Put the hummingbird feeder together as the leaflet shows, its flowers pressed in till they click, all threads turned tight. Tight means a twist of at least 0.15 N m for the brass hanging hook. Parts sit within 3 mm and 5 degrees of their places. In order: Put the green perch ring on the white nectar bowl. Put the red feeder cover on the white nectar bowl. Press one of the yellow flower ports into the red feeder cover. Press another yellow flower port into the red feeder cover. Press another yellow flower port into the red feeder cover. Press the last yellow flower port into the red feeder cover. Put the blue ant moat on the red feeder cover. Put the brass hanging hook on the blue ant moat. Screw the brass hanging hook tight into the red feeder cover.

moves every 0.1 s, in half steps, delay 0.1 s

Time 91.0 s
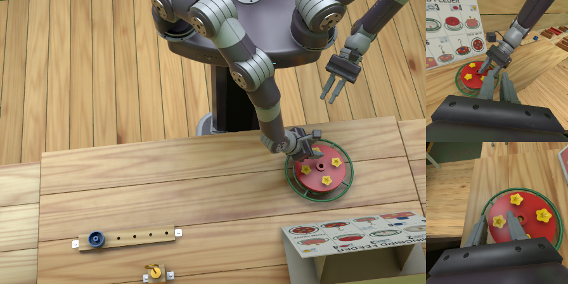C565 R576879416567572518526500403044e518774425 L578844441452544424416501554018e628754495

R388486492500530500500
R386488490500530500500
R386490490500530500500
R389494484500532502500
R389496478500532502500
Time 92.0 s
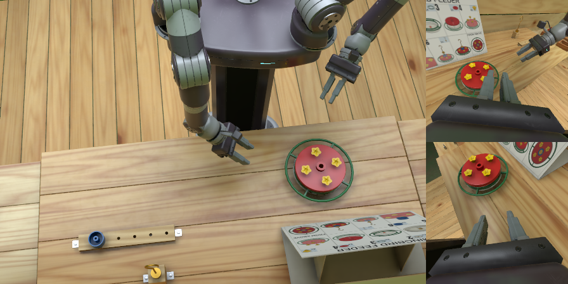C565 R519875407567572480471501404044e479764419 L578844441452544424416501554018e628754494

R396508444500532500500
R396508444500532500500
R394508444500532502500
R394508444500532502500
R394510444500532502500
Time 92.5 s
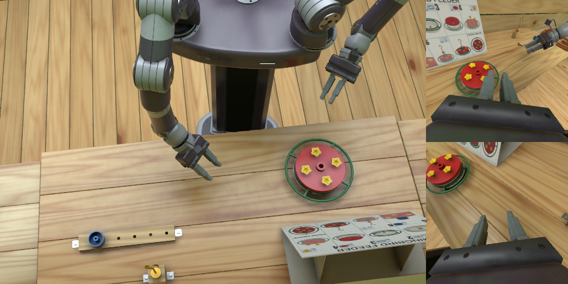C565 R491877393558572462445501416044e457766418 L578844441452544424416501554018e628754494

R392510444500532502500
R392508444500534502500
R392508444500534500500
R392508444500532500500
R390508444500532502500
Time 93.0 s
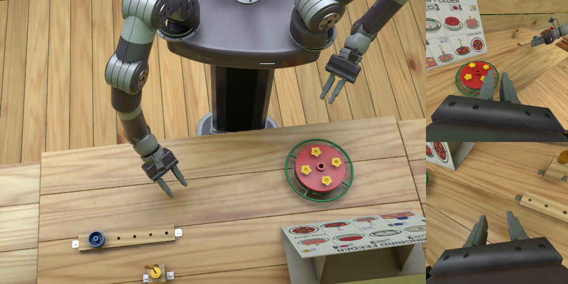C565 R463879380545572447423501436044e441769420 L578844441452544424416501554018e628754494

R392508446500532502500
R392508446500532502500
R392508446500532502500
R390508448500532502500
R392508448500534502500
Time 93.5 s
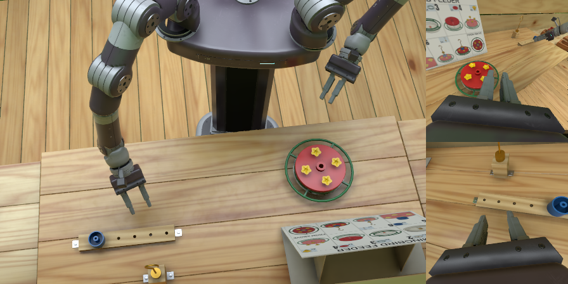C565 R435881366529572437409501459044e430774421 L578844441452544424416501554018e628754494

R392506448500534502500
R394506450500532502500
R408506457500526502500
R427504465498522502500
R455502478498514502500
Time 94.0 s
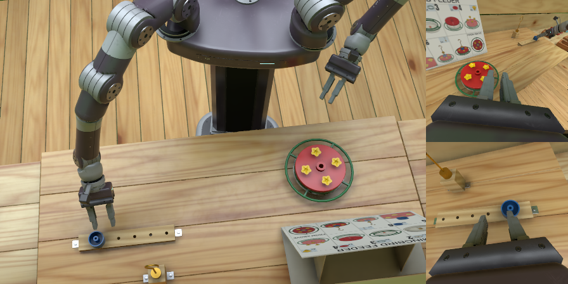C565 R408884354511573432401501485044e424782420 L578844441452544424416501554018e628754494

R480500491500508502500
R494498498
hold
hold
hold
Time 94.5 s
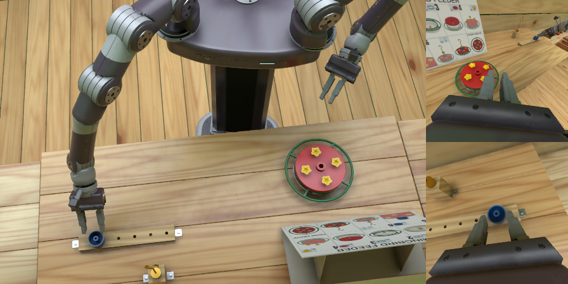C565 R402884351506572431400500492044e423784420 L578844441452544424416501553018e628754494

hold
R503510482500500500523
R505520464
R505526466
R503526476
R502526488
